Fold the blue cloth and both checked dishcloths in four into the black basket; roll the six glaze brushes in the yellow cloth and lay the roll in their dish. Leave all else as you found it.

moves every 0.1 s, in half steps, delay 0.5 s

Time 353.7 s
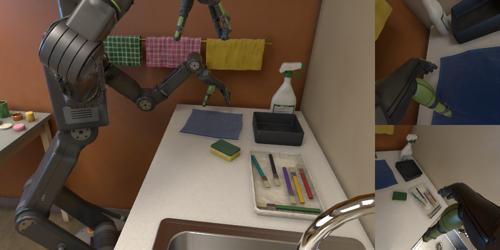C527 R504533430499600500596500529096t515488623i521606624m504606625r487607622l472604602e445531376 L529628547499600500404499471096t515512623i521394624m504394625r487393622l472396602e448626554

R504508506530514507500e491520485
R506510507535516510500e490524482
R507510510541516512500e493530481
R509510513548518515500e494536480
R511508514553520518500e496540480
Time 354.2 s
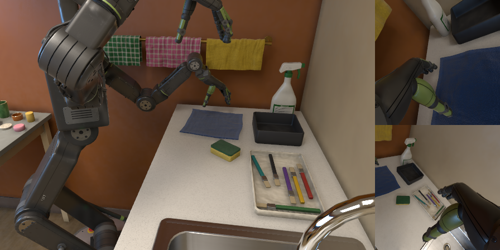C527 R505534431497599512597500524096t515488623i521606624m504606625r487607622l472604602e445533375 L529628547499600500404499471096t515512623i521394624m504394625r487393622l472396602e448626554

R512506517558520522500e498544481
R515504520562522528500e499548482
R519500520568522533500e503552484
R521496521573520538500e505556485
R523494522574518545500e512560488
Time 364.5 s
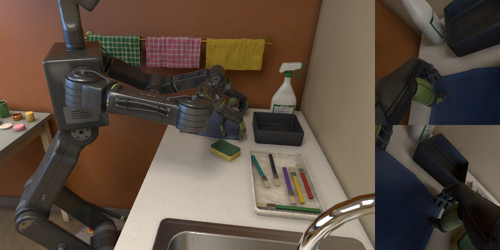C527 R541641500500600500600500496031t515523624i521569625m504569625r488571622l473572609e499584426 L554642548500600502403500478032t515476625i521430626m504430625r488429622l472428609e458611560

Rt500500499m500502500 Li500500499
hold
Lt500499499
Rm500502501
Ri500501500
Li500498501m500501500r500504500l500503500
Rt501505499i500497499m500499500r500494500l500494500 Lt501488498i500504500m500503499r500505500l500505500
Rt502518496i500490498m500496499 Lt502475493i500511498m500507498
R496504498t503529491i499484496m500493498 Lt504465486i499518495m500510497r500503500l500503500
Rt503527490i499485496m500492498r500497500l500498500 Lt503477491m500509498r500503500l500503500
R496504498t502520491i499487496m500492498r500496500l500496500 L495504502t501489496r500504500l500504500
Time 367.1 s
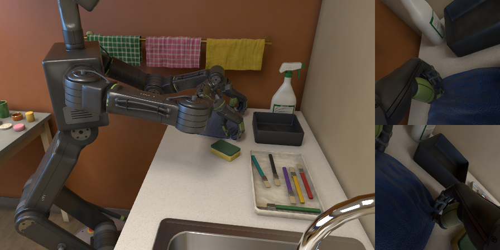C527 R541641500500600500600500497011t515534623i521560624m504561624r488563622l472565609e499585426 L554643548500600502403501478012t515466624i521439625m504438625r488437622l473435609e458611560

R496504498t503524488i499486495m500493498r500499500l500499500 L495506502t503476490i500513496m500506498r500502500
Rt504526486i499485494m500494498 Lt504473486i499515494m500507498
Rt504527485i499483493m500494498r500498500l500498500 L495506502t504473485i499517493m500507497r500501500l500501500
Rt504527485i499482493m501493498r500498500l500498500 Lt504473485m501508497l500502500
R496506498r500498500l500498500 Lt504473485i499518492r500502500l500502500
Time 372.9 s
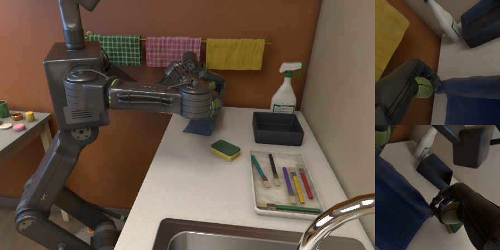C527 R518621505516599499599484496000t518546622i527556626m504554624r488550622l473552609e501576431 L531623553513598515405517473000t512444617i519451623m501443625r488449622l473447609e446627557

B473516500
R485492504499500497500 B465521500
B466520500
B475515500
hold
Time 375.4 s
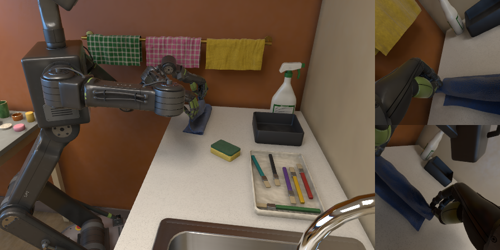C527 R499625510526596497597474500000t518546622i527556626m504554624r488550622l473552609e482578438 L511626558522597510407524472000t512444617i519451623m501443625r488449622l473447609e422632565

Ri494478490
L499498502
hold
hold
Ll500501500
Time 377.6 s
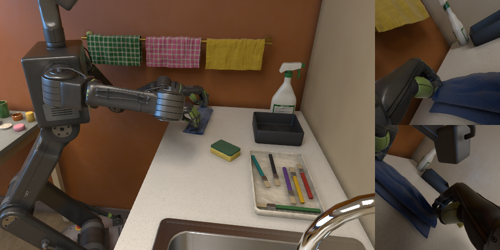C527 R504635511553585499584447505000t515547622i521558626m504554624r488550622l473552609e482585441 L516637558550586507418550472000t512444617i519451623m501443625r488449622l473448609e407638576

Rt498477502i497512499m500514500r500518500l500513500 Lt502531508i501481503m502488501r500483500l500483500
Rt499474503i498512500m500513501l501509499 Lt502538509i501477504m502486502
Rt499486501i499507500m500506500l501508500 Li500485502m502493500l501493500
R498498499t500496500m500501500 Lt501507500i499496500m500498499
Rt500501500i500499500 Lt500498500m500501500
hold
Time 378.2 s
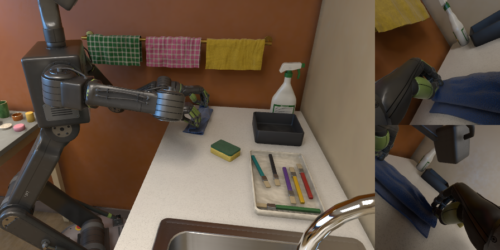C527 R504635511553585498585447505000t516545621i523560626m504559625r487559622l471560610e482585441 L516637558550586507418550472000t513445616i521450622m502442624r487442622l472441610e407638576

hold
hold
hold
R498500499 L498500499
R498504499 L498506499
R498508499 L498508499
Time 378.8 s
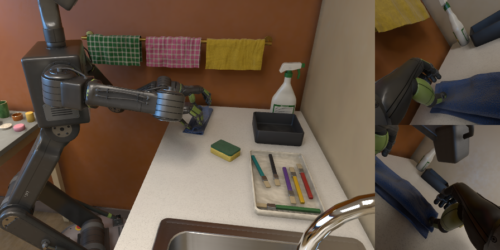C527 R504635510553585498585447505031t515523624i521570625m504570625r487571622l472572610e482585441 L516637558550586507418550472032t515477625i521430625m504430626r487430622l473427610e407638576

R498510499 L498510499
R498508499 L498508499
L498506499
Lt500501500
Rt500498501 L500500500
R505500498 L504500500
R512500497t500497501 L512500497t499503500
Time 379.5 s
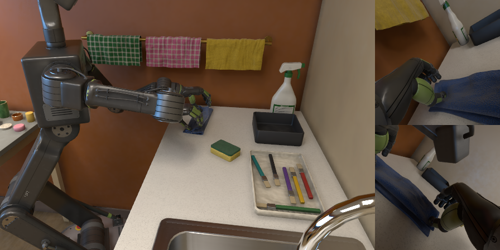C527 R504637510553585499585447505030t515524624i521570625m504570625r487571622l472572610e482586441 L516638558551586507418550472031t515476625i521430625m504430626r487430622l473427610e406639576

R520500494 L518500495
R521500492 L520500494t499503500
R521500492t500496500 L520500494t500503500
R520500494 L520500494
R520500494 L520500494
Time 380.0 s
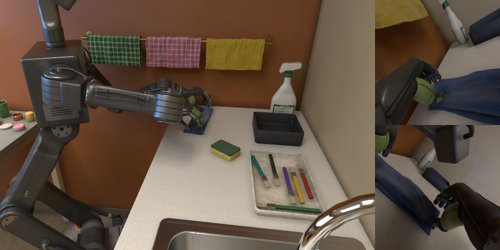C527 R504637510553585499585447505029t515526624i521570625m504570625r487571622l472572610e482586441 L516639558550586507418550472030t515475624i521430625m504430626r487430622l473427610e407639575

R521500492 L520500494t501503501
R521498492t500497501 L520500494
R521500492 L520500494
R523500493 L520500494
R522500495 L520500494
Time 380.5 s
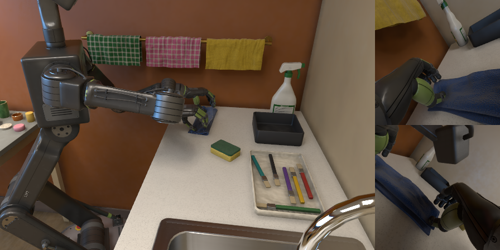C527 R509637509553585499585447505030t515524624i521570625m504570625r487571622l472572610e482585439 L522639557550586507418550472031t514476624i521430625m504430626r487430622l473427610e411637573

R520500494 L520500494
R521500492 L520500494t501502501
R521500492t499498500 L520500496
R520500494 L520500496t501501501
R516498494 L515500496
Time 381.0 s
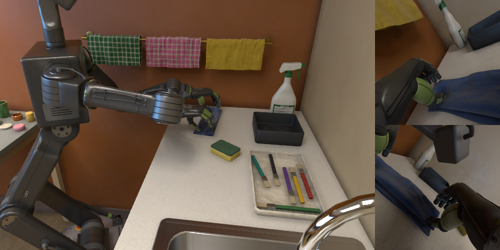C527 R515637508553585499585447505031t515523625i521570625m504570625r487571622l472572610e481584436 L527638556550586507418550472032t515477624i521430625m504430626r487430622l473427610e416635571

hold
R501500498 Lt500502500
hold
hold
R502490501499500506500t500504500i500498500r500494500l500495500 L503492499500500509500t500496499i500501500m500501500r500505500l500506500e519482511
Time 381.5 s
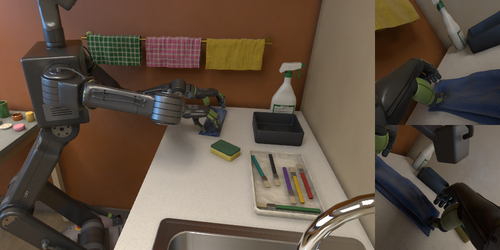C527 R521637506553585499585447505031t515523624i521570625m504570625r487571622l472572610e481584434 L533638554550586507418550472032t515477625i521430625m504430626r487430622l473427610e420633568

R504480500500502515500t501515496i500492498m500496499 L506482496501498518500t501488497i500505499m500503499e536462517
R507478499502502521500t501507499i500497500m500498500l500495499 L506476496500496520500t500495499i500502500m500502499r500505500e541458508
R506480501502500521500t502516496i500492498m500495499r500497500l500497499 L503478497499498522500t501489497i500506499m500504499l500502500
R503486499500500520500t500499501i500500501m500500501l500498500 L503486497501500522500t500501500i500501500m500501500r500502500l500502500
R505490498500502520500t499492502i500504501r500504500l500504500 L503490497502502521500t499506502i500499501m500500501r500497500l500497500
R504496500500504520500t499488503 L503494497502504519500r500496500
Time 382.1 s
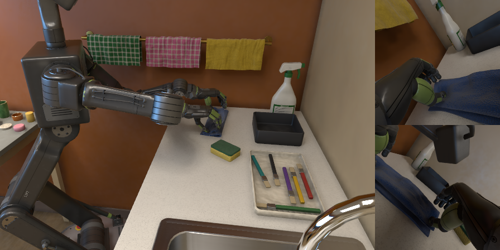C527 R522636506551586498586449505030t515524624i521569625m504570625r487569622l472571610e481583433 L534638554548587507417548472030t515475625i521430625m504430626r487431622l473429610e422631569

R504498500500504520500 L505496498502506521500
R504498500499502522500 L504498500502508521500t500502500
R506498496499504522500e501490503 L503498497502508519500
R506498496500504520500 L503500497502506519500
R505500498500504520500 L505500498502506521500
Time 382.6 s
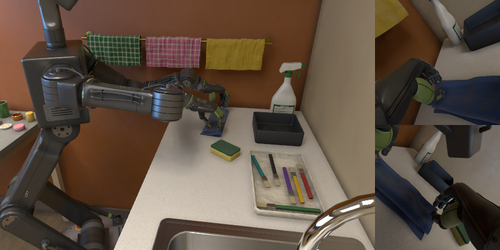C527 R524633506534594498594466504017t516533623i521564625m504567625r487564622l472566609e481578430 L536635553529595508409530471020t516468623i521434625m504433625r487436622l473433610e431621569

R505502498500504520500 L503502497502506521500e527456490
R505504498500502520500 L503502497502506519500
L500502500501504512500e517468497
R497498501500500504500
hold
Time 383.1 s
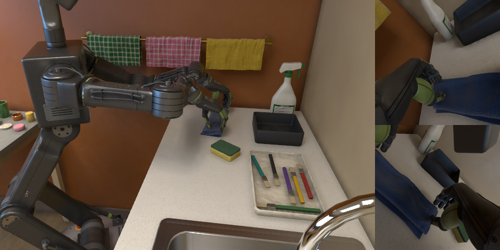C527 R525633505514599497599486500026t515526625i521568625m504567625r487568622l472570609e482576431 L537635553511599509403513478026t515473624i521433626m504433626r487432622l473430610e438612566

hold
hold
hold
hold
Le500508480
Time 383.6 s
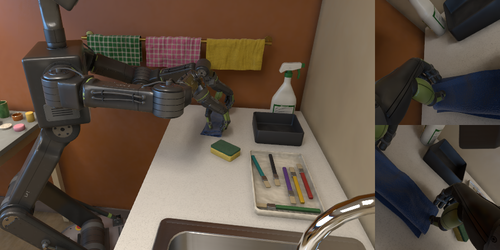C527 R526634505500600497600500498026t515526625i521568625m504567625r487568622l472570609e482576432 L538636552498599510402500482026t515474624i521433626m504433626r487432622l473430610e443604565

L497496501e501514465
Le501512463
R498498499 L497498501e502508468
Le501508470
hold
hold
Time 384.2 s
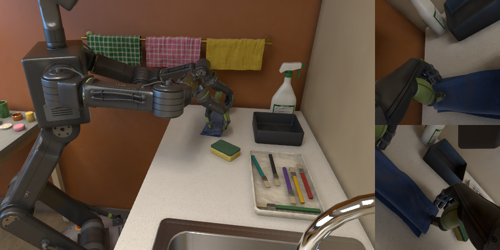C527 R526634505500600496600500498026t515526625i521568625m504567625r487568622l472570609e482576432 L538636552498600510402500482026t515474624i521433626m504433626r487432622l473430610e443605563

hold
hold
R487498505502498496500t500494500i500506500m500506500r500506500l500506500 L487498505499500497500t500507500i500494500m500493500r500494500l500493500
R477500507502496495500t500491500i500509500m500509500r500508500l500509500 L475500506498502495500t500509500i500491500m500491500r500491500l500491500e484528521
R474502508502496495500i500507500e500498500 L470502508496502494500e480530528
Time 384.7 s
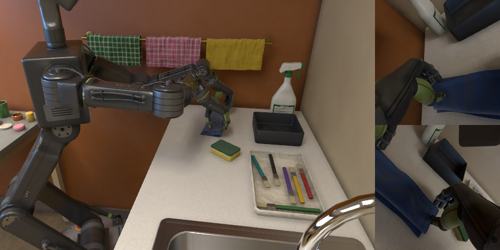C527 R526634505500600496600500498026t515526625i521568625m504567625r487568622l472570609e482576432 L538636552498600510402500482026t515474624i521433626m504433626r487432622l473430610e442608556

R475502511502494496500 L470502508496502494500e479528528
R475500511502494495500 L472500509496504494500e479524526
R474502508502494495500 L473502507495504496500e479522526
R474500508502494495500 L473502507496502494500e479522526
R477500507502496496500 L473502505498502495500e479520526
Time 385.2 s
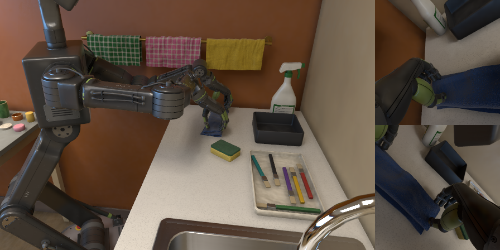C527 R523635505503600498600497500039t515520625i521574625m504574626r487575622l472577609e482577431 L535636553501600509402502483040t515480624i521426626m504426626r487425622l473423610e440612558

R487500505501498498500 L483498503
R494500504
R497498501
hold
L497498501
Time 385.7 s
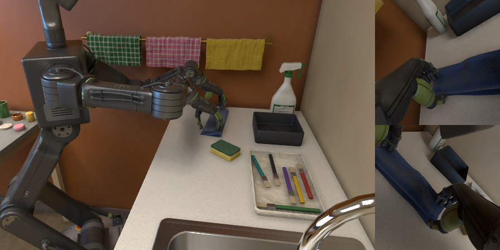C527 R517635508508600500600492506043t515518625i521576625m504576626r487576622l472579609e481577430 L528637555507600506401508485044t515482624i521424626m504424626r487423622l473422610e433620566

R497502501 L497504501
R497508501 L497510501
R497512501 L499512502
R500512500 L499510502
R500510500 L498510499
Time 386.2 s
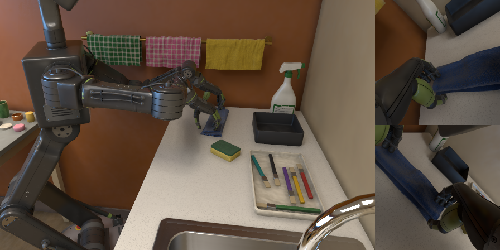C527 R516636508508600500599492506043t515518625i521576625m504576626r487576622l472579609e481577430 L527637555507600505401508485044t515482624i521424626m504424626r487423622l473422610e432621568

R498510499 L498510499
R497506501 L497508501
hold
Li500500499
hold
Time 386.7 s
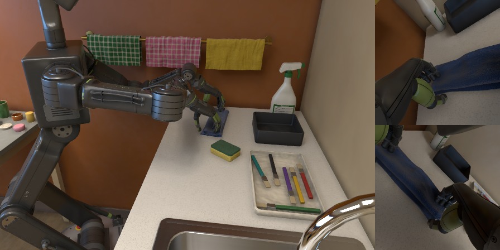C527 R517639508508600500600492506043t515518625i521576625m504576625r487576622l472579609e481579431 L527640555507600505401508485044t515482624i521424626m504424626r487423622l473422610e431622567

R498500499
R498500499 Li500501500
hold
Rm501500500
hold
Lm499499500
Li500501501
hold
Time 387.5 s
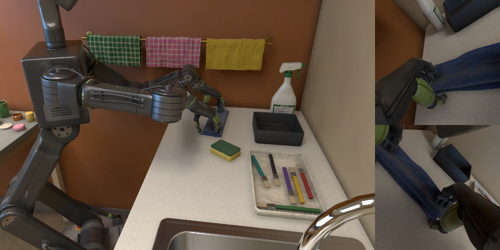C527 R517640508508600500599492506043t515517625i521576625m504576625r487576622l472579609e481580431 L527642555508600505401508485044t515483624i521424625m504424625r487423622l473422610e431623567

Rt500501500r500497500l500496500 Lr500503500l500503500
R500500500t500509499i500496500m500498500r500494500l500494500 L501500503500500500500t501492499i500504499m500502500r500506500l500506500
R502500501499500497500t500505500i500495500m499495500r500496500l500496500 L504500502t500495500i500505499m500504500r500504500l500502500e502492510
R504500502t500508499m499498500r500496500l500496500 L504502502499500497500t501490499i500507499m501503500r500504500l500504500e501490516
R504500502501500498500t502521494i500488497m500493498r500496500l500496500 L501502503t500498500i500504500m500504500e500492513
R502500501501500498500t503534487i499481494m500490497r500496500l500496500 L501500503t500494499i500503500m500502500r500504500l500505500
R503500499499500497500t504532486i499481494m500489497r500496500l500496500 L502500501501500498500t501481495i500511498m500506499r500504500
R503498499499500497500t502519491i500486496m500491498r500496500l500496500 L502500501t503467487i500518495m500509497l500503500
R502498501501500498500t502515493r500496500l500496500 L502500501501500498500t504469486i499518494m500510497r500504500l500503500
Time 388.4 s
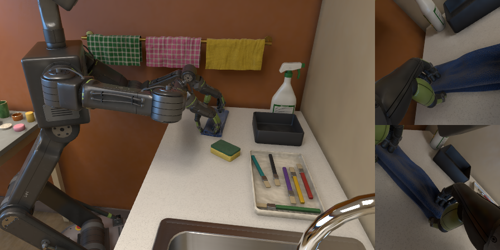C527 R517640508509600500599491506034t515523624i521573626m504573625r487571622l472574609e481580431 L528642555508600505401509486035t515477624i521427625m504427625r487428622l473425610e431622568

R502498501501500498500t502516493i500485496m500495500r500496500l500495500 L502500501t502480490i499514495m500508498r500505500l500505500
R504498500501500498500t502517492i499484495m500494499r500496500l500495500 L504500502501500498500l500505500
R504498500499500497500t502518491i499483495m500493499r500496500 L504498502499500497500t503482491i500516495m501506499r500504500l500504500
R504500502499500497500t502519490i499482494m501493498r500496500l501496500 L504498502499500497500t503481491i500517495m501506499r500503500l500503500
R502500501502500496500t502521489i498481493m501493498r500497500 L504500502501500498500t503481490i500518494m500507499r500503500l500503500
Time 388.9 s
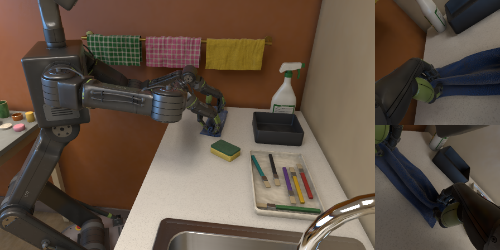C527 R519640509511599500599489506000t517546618i521562623m504562622r487565622l472567609e481580431 L529642556510599505402511486002t517455618i521438623m504437622r487433622l473431610e431621570

R502498501t502522488i498481492r500497500l500497500 L504498502501500498500t503479489i499519493m500508498r500503500l500503500
R503498499499500497500i498480492m500493497 L504498502501500498500r500503500l500503500
R504498500499500497500t503523487i499479492m500492497 L504500502501500498500t503478488i499520492m500508497
Rr500499500l500499500 L501500503501500498500r500502500l500502500
R500500500501500498500 L499498502499500497500t503477488
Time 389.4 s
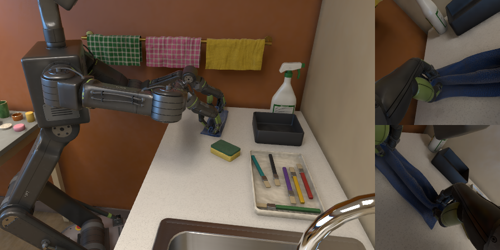C527 R520640509514599500599486506000t518546619i522561625m504559623r487558622l472560609e481580431 L531642556512599505402513486000t517454619i521438624m505440623r487440622l473438610e431621570

R498500499t504524487i501478492m501492497r500499500l500499500 Li501521492
Rr500499500l500499500 Lm501508497
Rr500499500l500499500 Lt503477487r500501500l500501500
Rt503526486i499477491m500491496r500498500l500498500 Lt502476487i498522492m501509497
Rm500490496 Lr500501500
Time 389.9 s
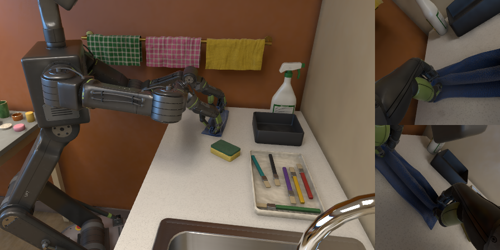C527 R521640509516599501599484506000t516546620i519561625m504558624r487556622l472558609e481580431 L532642556514599506402515486000t516454619i519438625m503442624r487443622l473441610e431621569

Li499523491r500501500l500501500
Rt504526485i503476490r500499500l501499500 Lt504475486i501524491m501509496r500502500l500502500
R499496497 L499496502
R503482497r500499500 L503482497t502474485m500510496
R510468498i500475490m501490496l500499500 L508468493501500498500t500473485r500502500l500502500
R512464497 L512464492
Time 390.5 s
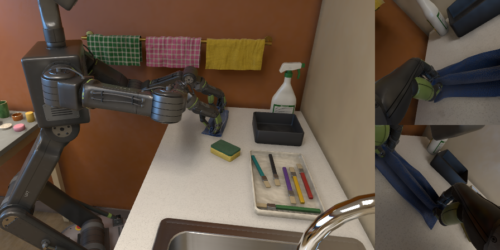C527 R521640509516599501598484506000t515547621i517561626m503557624r487554622l472555609e481580431 L532641556515599505402515486000t516454620i519438626m504443624r487445622l473443610e431621570

R515468496t502527484r500499500 L514468493i492523490
R517476497m501490495l500499500 L518476495t499472484i492524490m501507497
R521484497i499475489 L520484494
R527490495 L527488493501500498500i499526489r500501500l500501500
R530492492499500497500t502528484e501490503 L532492493i496527489m501508496
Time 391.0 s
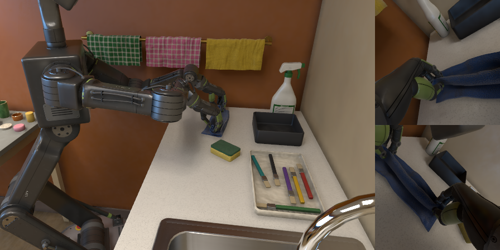C527 R522637508516599501599484506000t518547621i520561626m503556625r487552622l473554609e481579430 L533638555515599506402516486000t521454621i527440626m504446624r487447622l473445610e433619569

R531494490r500499500 L530494492501500498500e521466492
R530496492 L529496494e521460498
R529502494501500498500l500499500 L528502495500500496500e521462498
R527508495502500496500 L527508493r500501500e514466493
R525518494500500496500 L525516494m500508496e515466487
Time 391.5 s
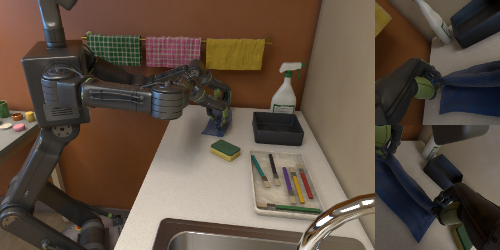C527 R529631507516599501599484506000t520546621i525560626m504554624r487551622l473553609e481577429 L539633554516599506402516486000t519453621i522438627m504446624r487448622l473446610e438613566

R520520494 L520518494501500498500e514470484
R510512498 L510510498l500501500
Lt499472484
hold
hold
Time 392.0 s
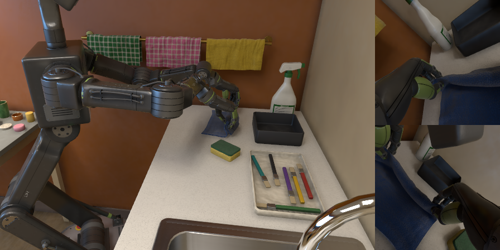C527 R538632505518598501598482506000t521546621i526560626m504553624r487550622l472552609e481576429 L549634552518598507403518486000t521453621i525438627m504447624r487449622l473447610e443604564

Lt499472483m501507497
hold
hold
R497496503 Li494527488
R497496503
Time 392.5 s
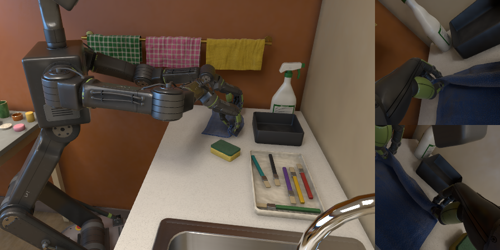C527 R541635504519598501598481506000t521546621i526560626m504553624r487550622l472552609e481578430 L552637551518598507403519486000t521453621i526438627m503448623r487450622l473448610e445600563

Li495528488
hold
Lt501472483
Rt499523487i494478491m501495497r500502500l500502500 Lt500477487i498525490m501504498r500498500l499498500
Rt496505497i495490496m501504500r500508500l499509501 Lt498496496i499512495m501495500r500492500l499492500
R497498501t495485502i497504498m500513501r500516501l498514501 Lt495516502i497498498m501486502r500484501l499485500
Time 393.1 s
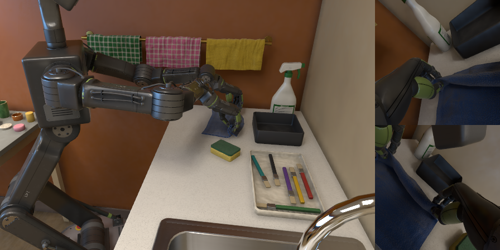C527 R541635504519598501598481506000t521546621i526560626m504553624r487550622l472552609e481578430 L552637551518598507403519486000t519452621i522438627m503449623r487450622l473448610e445600563

Rt496479503i499507499m500515502r500512500l500514500 Lt493522503i496494498m501483502r501488500l500488500
Rt496478503i499509499m500512501r500509499 Lt495524504i497492499m501485502r500492499
Rt499488501i500506500m500505500r500505499l501506499 Lt498512501i499494500m500494500r500494499l501494499
Rt500497500i500501500m500501500 Lt500503500i500498500
Rm500499500 Li500501500m500501500
Lt500499500m500501500
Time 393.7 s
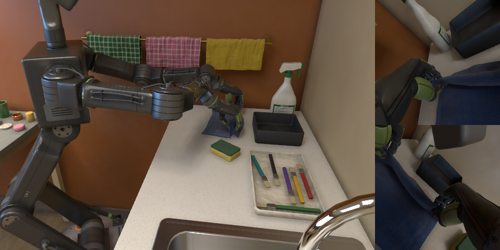C527 R541635504519598501598481506007t517540622i521562625m504562624r487562622l471563610e481578430 L552637551518598507403519486006t518460622i522438625m504440624r487439623l472437610e445600563

Lt500499500
hold
hold
hold
hold
hold
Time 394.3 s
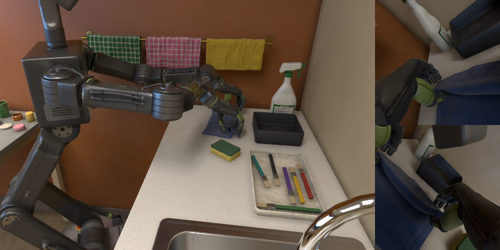C527 R541635504519598501598481506028t515525624i521568625m504569625r487569621l472571609e481578430 L552637551518598507403519486028t515475624i521432625m504431625r488431621l473429609e445600563

hold
R490474502500494504500 L488474503498496504500e502484510
R483454503498488508500 L479452503497492507500e506470520
R479454503498488508500 L474454504497490507500e508468521
R474470504500488509500 L472470505496488509500
R467484505500484509500 L468486507497484507500
R460496506499482506500 L465496508498482505500
R455500506498482505500 L462502511498482508500
R450500508498482505500 L459502512498482508500
R450502508498482505500 L461502513498482505500
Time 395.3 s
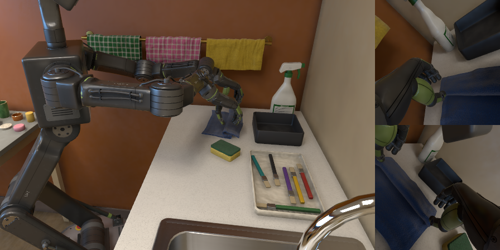C527 R537627505514599502598486514028t515525624i521568625m504569625r487569621l472571609e481574428 L548629551513599506403514480028t515475624i521432625m504431625r488431621l473429609e445596567

R453504507499482506500 L462506516498482505500
R455510506499480506500 L465512515496482505500
R458516505498478505500 L467516514496480505500
R463524505497478507500e499504497 L470524513495478506500
R466526507497480507500e500504500 L474526513495480506500
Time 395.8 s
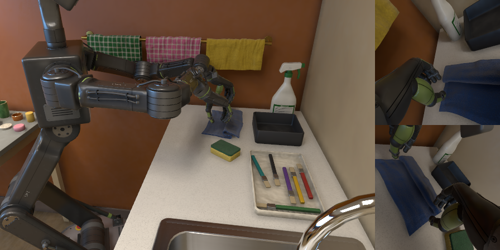C527 R526627506507600502595493530028t515525624i521568625m504569625r487569621l472571609e480573423 L538629554506600506407507463028t515475624i521432625m504431625r488431621l473429609e443598571

R479516503 L482516510497488503500
R491504500500496500500
L497496501
hold
R497498501
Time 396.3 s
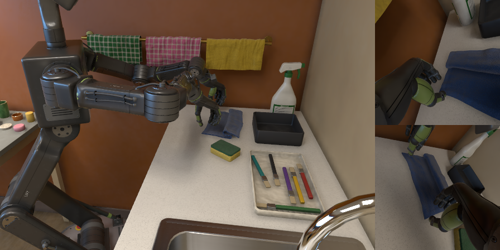C527 R515632508501600501587499548028t515525624i521568625m504569625r487569621l472571609e479574420 L530634557500600502416501446028t515475624i521432625m504431625r488431621l473429609e440603574

hold
R499502502t500503500i500499500m500499500r500498500l500497500 L498502499t500497500i500501500m500501500r500502500l500501500
R504508502t501515497i500493499m500496499 L500512500t501488497i500506499m500503499
R505512502499500502500t500505500i500498500m500499500r500498500 L503518499t500494499i500502500m500501500
R505514502t501516496i500491498m500495499 L505520498498500499500t501487496i500507498m500504499
